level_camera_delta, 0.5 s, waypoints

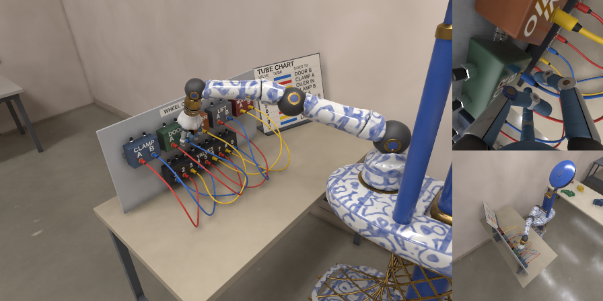R -210 581 1089, -30 91 30, 63 42 -65, 31, tips 0 28 103, 18 10 146, -18 11 147. Base. Camera 814, -5 51 86, 100 9 0

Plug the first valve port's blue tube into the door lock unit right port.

R510504492503500504499t500500500i500500500m500500500 B500500499
